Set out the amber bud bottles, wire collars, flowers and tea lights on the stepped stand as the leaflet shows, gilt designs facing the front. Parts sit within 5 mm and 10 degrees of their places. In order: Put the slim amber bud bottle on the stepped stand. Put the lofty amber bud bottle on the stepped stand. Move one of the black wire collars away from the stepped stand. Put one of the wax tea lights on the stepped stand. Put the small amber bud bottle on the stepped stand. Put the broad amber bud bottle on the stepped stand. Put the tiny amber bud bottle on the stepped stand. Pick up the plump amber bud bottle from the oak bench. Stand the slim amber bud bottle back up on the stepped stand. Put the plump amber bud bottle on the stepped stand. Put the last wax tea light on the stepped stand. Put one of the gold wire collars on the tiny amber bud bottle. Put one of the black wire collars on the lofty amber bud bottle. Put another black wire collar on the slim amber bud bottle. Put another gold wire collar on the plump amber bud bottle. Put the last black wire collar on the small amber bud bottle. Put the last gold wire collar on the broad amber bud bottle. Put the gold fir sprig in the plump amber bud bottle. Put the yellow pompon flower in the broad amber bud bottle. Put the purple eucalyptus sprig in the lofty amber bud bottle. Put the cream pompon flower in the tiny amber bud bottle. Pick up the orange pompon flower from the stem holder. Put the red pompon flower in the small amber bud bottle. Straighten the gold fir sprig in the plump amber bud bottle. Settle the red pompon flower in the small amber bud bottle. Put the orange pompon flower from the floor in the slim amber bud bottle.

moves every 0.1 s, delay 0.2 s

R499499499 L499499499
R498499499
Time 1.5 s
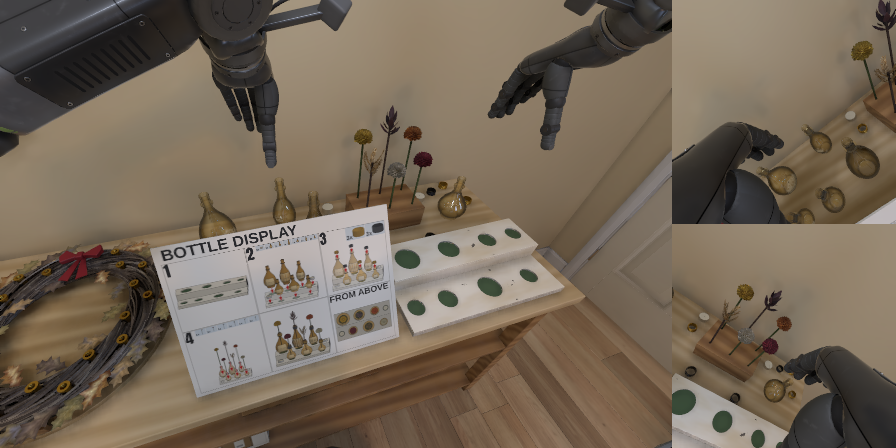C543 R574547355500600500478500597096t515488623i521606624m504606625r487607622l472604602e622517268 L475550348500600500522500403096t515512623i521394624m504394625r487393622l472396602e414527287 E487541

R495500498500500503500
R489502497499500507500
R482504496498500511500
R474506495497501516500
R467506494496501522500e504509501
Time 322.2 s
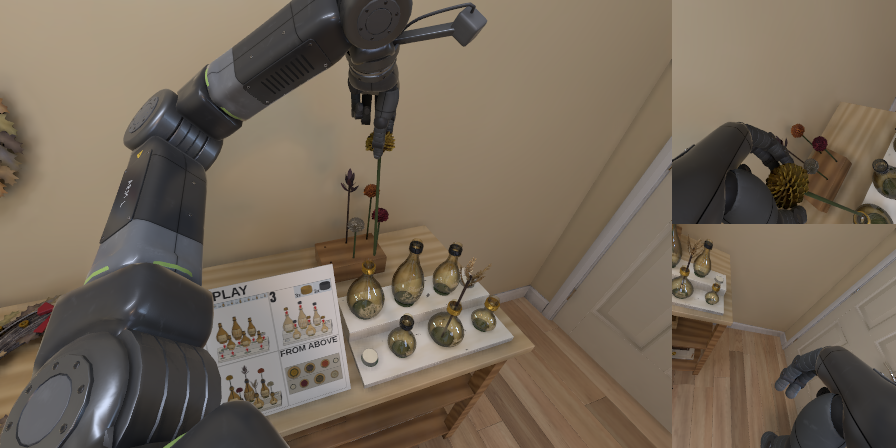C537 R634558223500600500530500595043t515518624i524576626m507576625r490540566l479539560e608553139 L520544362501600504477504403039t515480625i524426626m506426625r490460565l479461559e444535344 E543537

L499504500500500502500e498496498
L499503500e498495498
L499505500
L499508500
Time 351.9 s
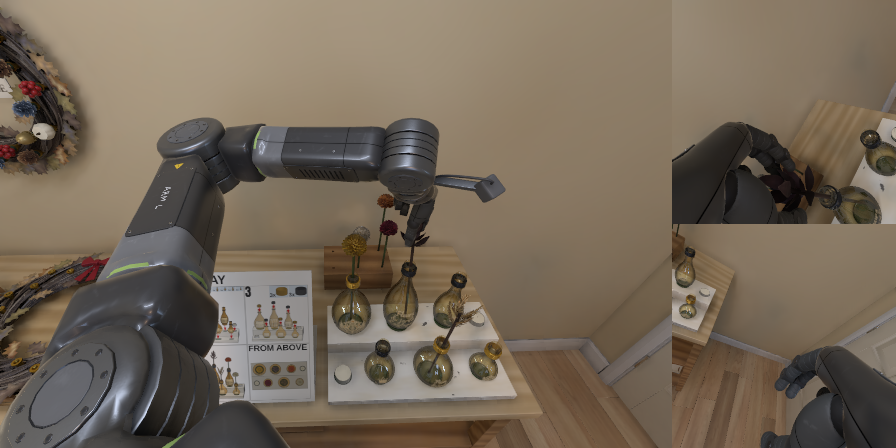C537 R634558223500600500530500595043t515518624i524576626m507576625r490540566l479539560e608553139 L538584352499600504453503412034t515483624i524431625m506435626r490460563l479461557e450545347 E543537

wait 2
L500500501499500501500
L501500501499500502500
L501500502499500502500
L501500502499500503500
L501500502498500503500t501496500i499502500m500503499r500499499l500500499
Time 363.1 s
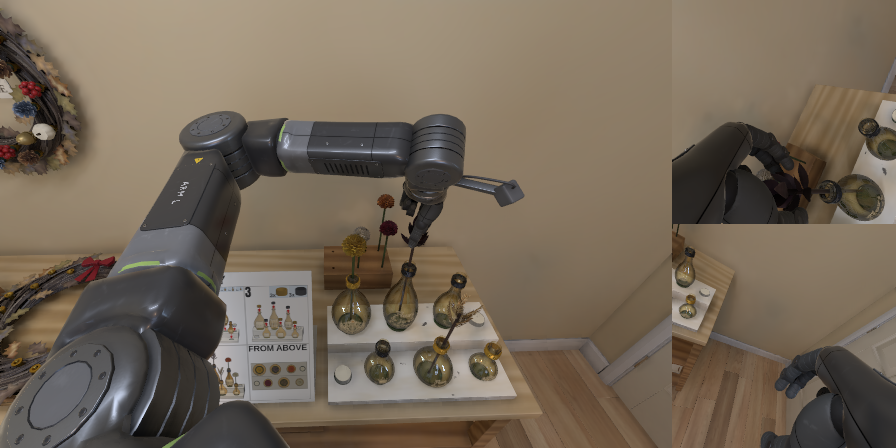C537 R634558223500600500530500595043t515518624i524576626m507576625r490540566l479539560e608553139 L540585353485599502453495412037t516482625i524429625m507433625r490459562l479461556e458542348 E543537

L499500501497500501500t499496499m500502499
hold
L498500501498500500500
L498499500
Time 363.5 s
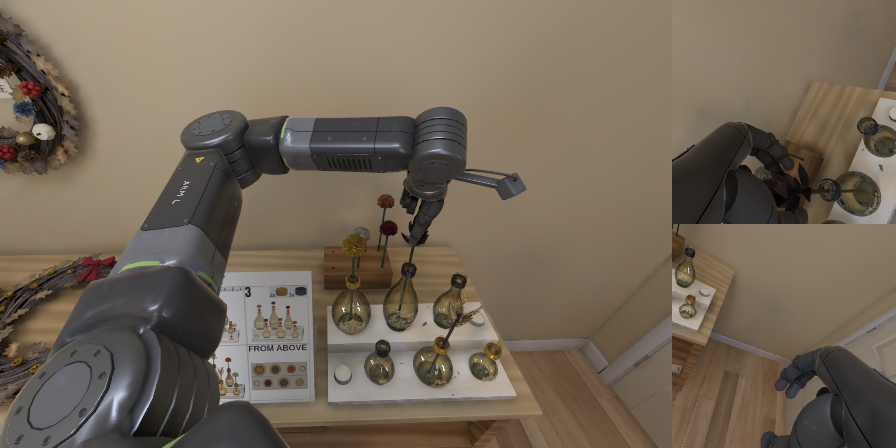C537 R634558223500600500530500595043t515518624i524576626m507576625r490540566l479539560e608553139 L540585353484599498454491412037t516482624i524429625m507433625r490459562l479461556e459542348 E543537

hold
hold
hold
hold
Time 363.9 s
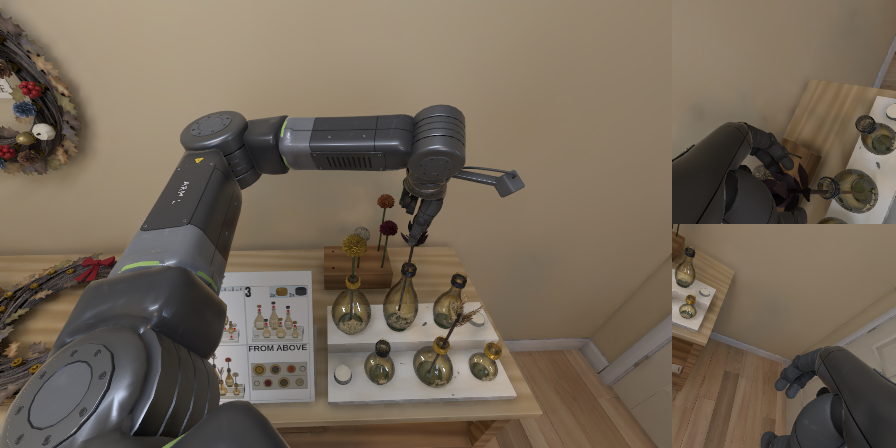C537 R634558223500600500530500595043t515518624i524576626m507576625r490540566l479539560e608553139 L540585353484599496454489412037t515482624i524429625m507432625r490459562l479461556e459542348 E543537

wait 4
L500499501
hold
L500500502
L500500502
L500499502
L500499502
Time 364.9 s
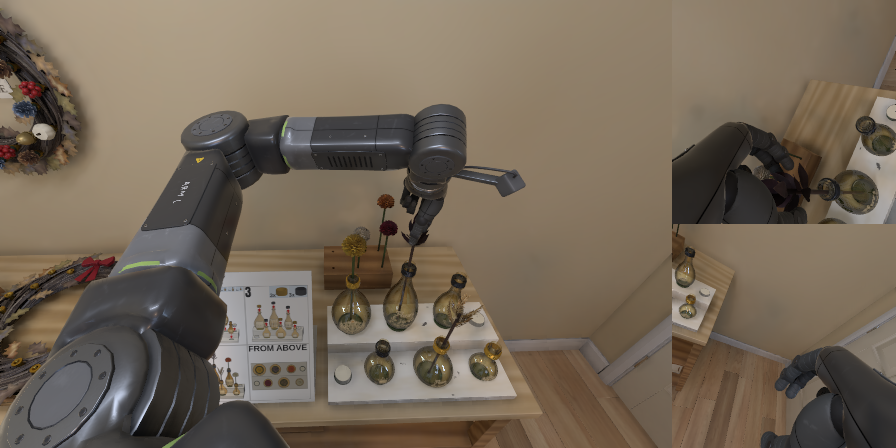C537 R634558223500600500530500595043t515518624i524576626m507576625r490540566l479539560e608553139 L540585353484599496454489412037t515482624i524429625m507432625r490459562l479461556e459542348 E543537

hold
hold
hold
L499501500
